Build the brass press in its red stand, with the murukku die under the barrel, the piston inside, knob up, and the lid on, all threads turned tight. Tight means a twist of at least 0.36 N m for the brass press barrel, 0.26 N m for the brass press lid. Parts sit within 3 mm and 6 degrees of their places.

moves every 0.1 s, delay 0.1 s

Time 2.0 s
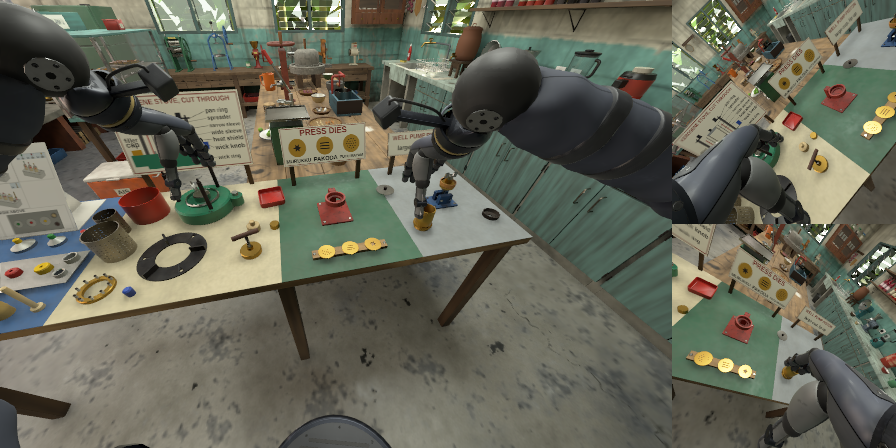C543 R539564341500600500507500600096t515488623i521606624m504606625r487607622l472604602e611539291 L434557344500600500493500400096t515512623i521394624m504394625r487393622l472396602e375551281

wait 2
Li501500500r500511501l500502501
Li502500500m501500500r500542494l502524507
Li502500500m502500500r502564467l506554496
Lr503552448l507562468
Lr502524453l504538454
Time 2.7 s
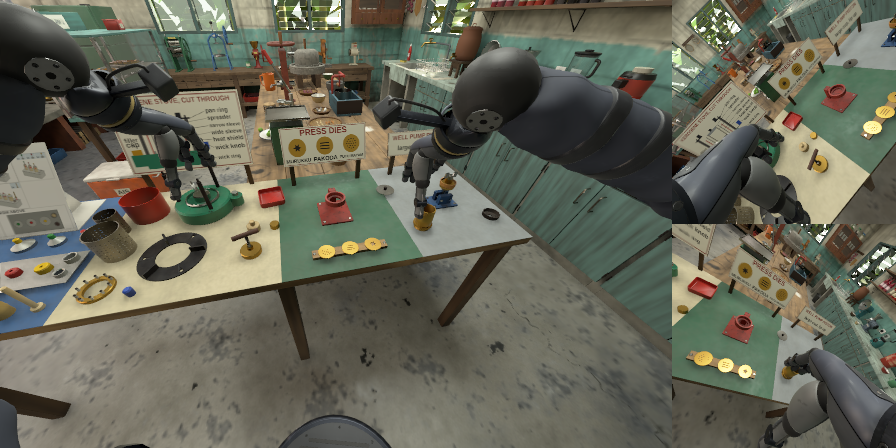C543 R539564341500600500507500600096t515488623i521606624m504606625r487607622l472604602e611539291 L434557344500600500493500400096t515512623i523395624m505394625r488436614l474422609e375551281

Li501500500l502512463
Ll500499483
Lr500500498
Lr500500498
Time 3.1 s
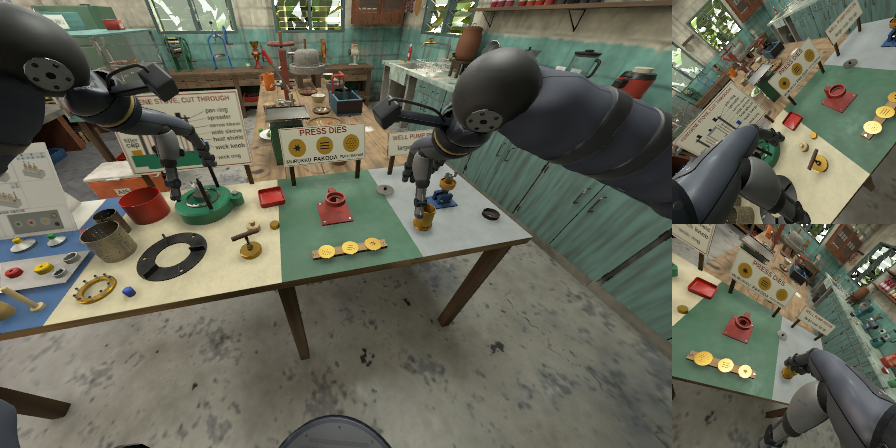C543 R539564341500600500507500600096t515488623i521606624m504606625r487607622l472604602e611539291 L434557344500600500493500400096t515512623i524395624m506394625r490460568l478461562e375551281

Ri501500500r500489501l500498501 Lr500500499l501500499
Ri502500500m501500500r500458494l502476507
Rm502500500r502436467l506446496
Rm502500500r503448447l507438468
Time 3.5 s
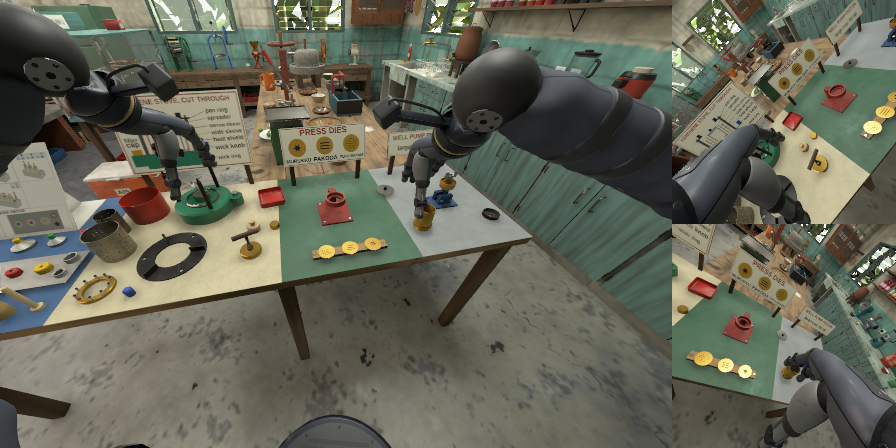C543 R539564341500600500507500600096t515488623i522605624m504606625r487578620l473590608e611539291 L434557344500600500493500400096t515512623i524395624m506394625r490460566l479461560e375551281

Ri501500500r502475456l504462454
Rl502488462
Rl500500484
Rr500501495l501500495
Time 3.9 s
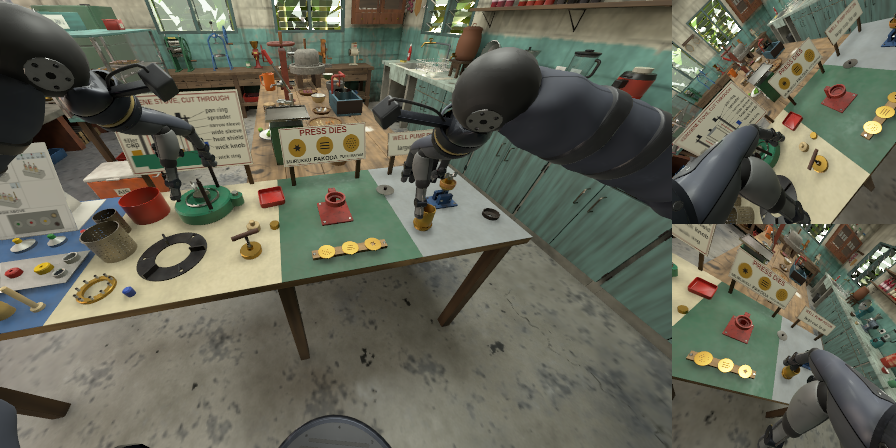C543 R539564341500600500507500600096t515488623i524605624m506606625r490539571l478539563e611539291 L434557344500600500493500400096t515512623i524395624m506394625r490460566l479461560e375551281

B504500502
B516500507
Rl500500499 B531500514
B544501520
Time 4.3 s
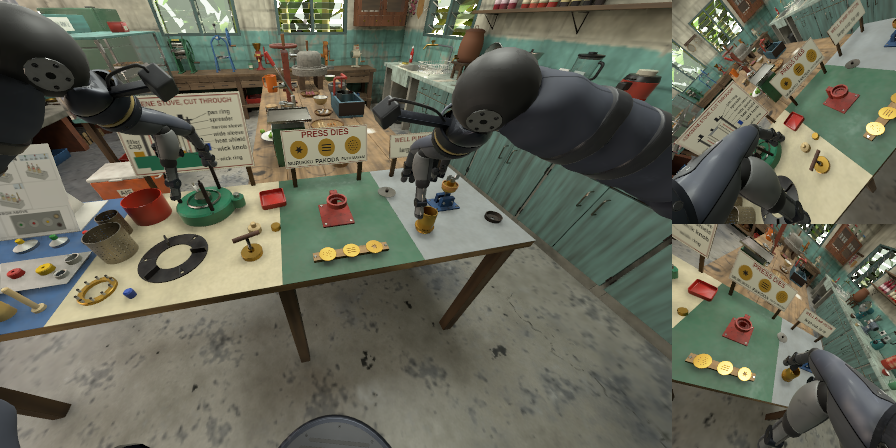C543 R539564341500600501507499600096t515488623i524605624m506606625r490540567l479539560e611540291 L434556344500600501493501400096t515512623i524395624m506394625r490460566l479461560e375551282

B552501524
L499502503 B556501525
B556501525
R499499498 B551501523
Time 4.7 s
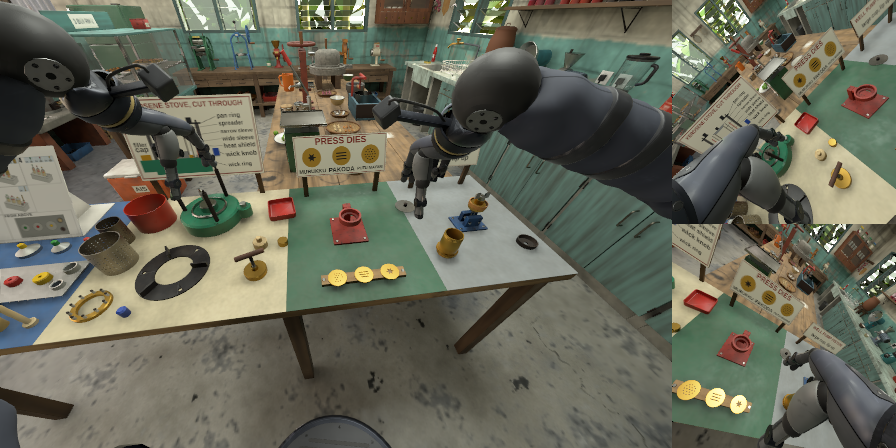C543 R539565341500600500507500600096t515488623i524605624m506606625r490540566l479539560e612539286 L434557344500600500493500400096t515512623i524395624m506394625r490460566l479461560e375551279

B542501519
R500499498 B530501513
B515500506
hold
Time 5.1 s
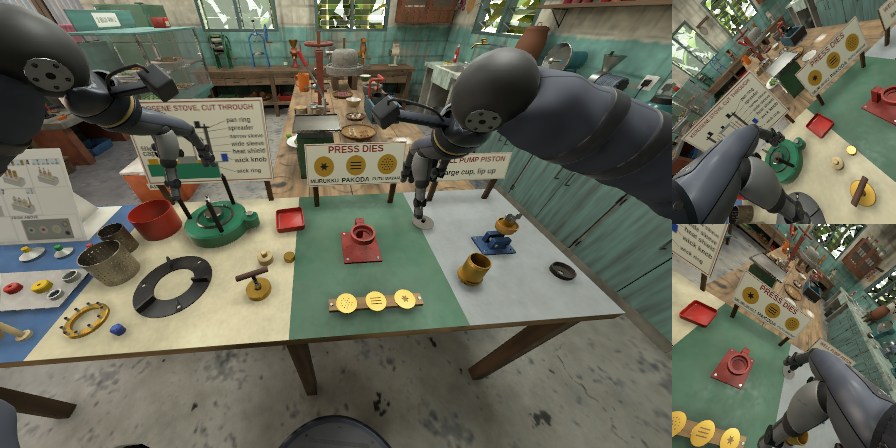C543 R539565340500600499507501600096t515488623i524605624m506606625r490540566l479539560e611539289 L434558344500600499493499400096t515512623i524395624m506394625r490460566l479461560e375551279

hold
hold
hold
hold
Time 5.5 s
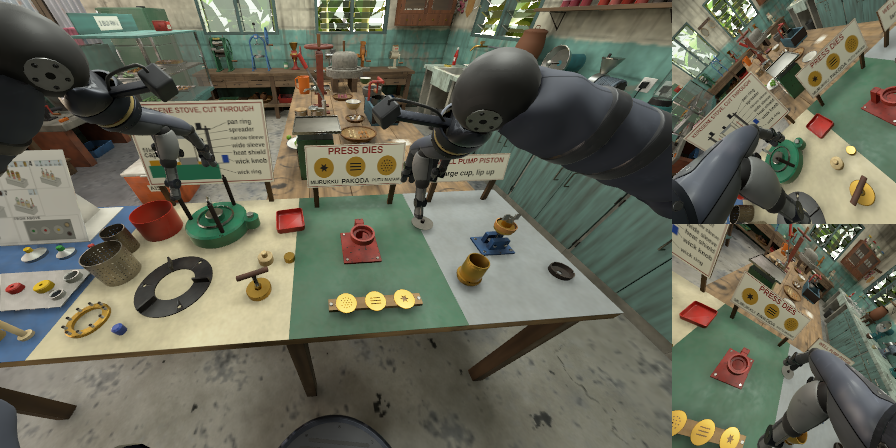C543 R539564341500600500507500600096t515488623i524605624m506606625r490540566l479539560e611539292 L434557344500600500493500400096t515512623i524395624m506394625r490460566l479461560e375551282

hold
hold
hold
hold
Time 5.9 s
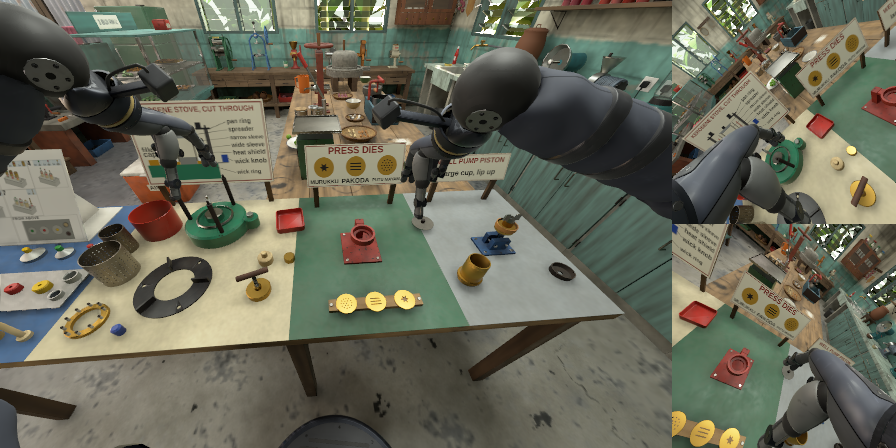C543 R539564341500600500507500600096t515488623i524605624m506606625r490540566l479539560e611539291 L434557344500600500493500400096t515512623i524395624m506394625r490460566l479461560e375551281

R502513498t500502501i500497501m500498500
R504528493500499500500t500510501i500487501m500490500
R506544489500497500500t500511501i500485501m500488500
R508554486500496500500t500513501i500488500m500488500
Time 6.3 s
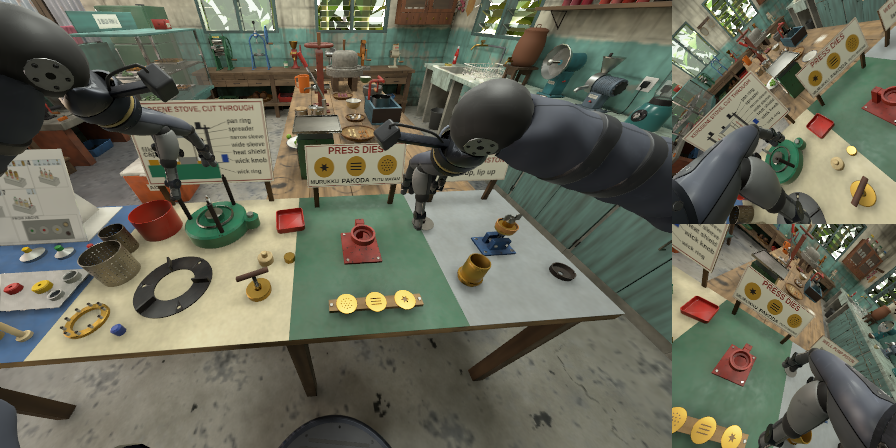C543 R540573338500600500506500600090t515494624i524597626m506600625r490540566l479539560e613543290 L434557344500600500493500400096t515512623i524395624m506394625r490460566l479461560e375551281

R509560485501496500500t500504501i500501500m500498500e519529484
R508561486501496500500t500517501i500494501m500492500r500501498l500501498e518527483
R508561485500495500500t500502500i500501500m500499500r500501500l501500500
R508560485500495500500t500514500i500492500m500492500r500500499l500500499
